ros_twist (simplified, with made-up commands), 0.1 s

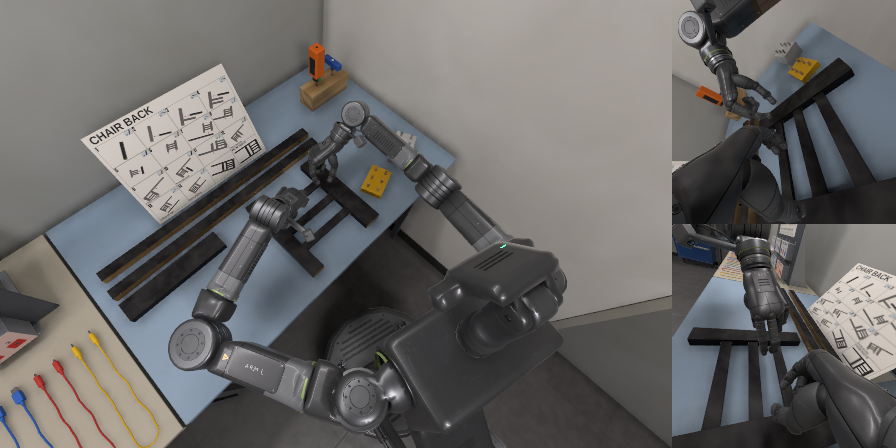R 600 -9 88, -33 9 -94, 26 96 0, 11, tips 15 28 124, 15 65 125, 6 44 74, -10 40 66, -21 39 60. L 543 125 75, 15 8 -99, -50 87 0, 76, tips 15 -1 124, 24 -92 125, 6 -92 125, -10 -41 66, -22 -39 59. Base. Camera 133 277 930, 34 -26 -90, -49 -87 7

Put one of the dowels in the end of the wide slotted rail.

right_twist: {linear: {x: -0.001, y: -0.004, z: 0.000}, angular: {x: 0.00, y: 0.00, z: 0.00}}
right_gripper: {position: 0.011}
right_thumb: {thumb_x: 0.000, thumb_y: 0.000, thumb_z: 0.000}
right_index: {index_x: 0.000, index_y: 0.000, index_z: 0.000}
right_middle: {middle_x: 0.000, middle_y: 0.000, middle_z: 0.000}
right_ring: {ring_x: 0.000, ring_y: 0.000, ring_z: 0.000}
right_little: {little_x: 0.000, little_y: 0.000, little_z: 0.000}
left_twist: {linear: {x: 0.000, y: -0.004, z: 0.001}, angular: {x: 0.00, y: 0.00, z: 0.00}}
left_gripper: {position: 0.076}
left_thumb: {thumb_x: 0.000, thumb_y: 0.000, thumb_z: 0.000}
left_index: {index_x: 0.000, index_y: 0.000, index_z: 0.000}
left_middle: {middle_x: 0.000, middle_y: 0.000, middle_z: 0.000}
left_ring: {ring_x: 0.000, ring_y: 0.000, ring_z: 0.000}
left_little: {little_x: 0.000, little_y: 0.000, little_z: 0.000}
cmd_vel: {linear: {x: -0.053, y: 0.002}, angular: {z: -0.51}}
